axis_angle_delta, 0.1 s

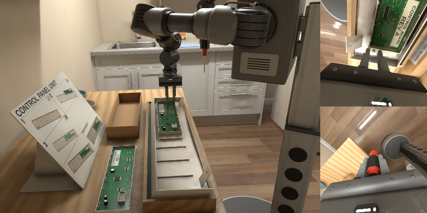R 420 -310 280, -2 0 -100, -99 -11 1, 28. L 467 10 69, -1 0 -100, 85 53 -1, 22. Base. Camera -97 1034 516, 48 -79 -38, -86 -51 -3

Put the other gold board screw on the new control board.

right position: -0.1 0.0 0.1; gripper: 0.0
left position: -0.1 0.0 -0.3; rotation: -0.46 -0.88 -0.09 0.1
base: 0.0 0.0 0.0
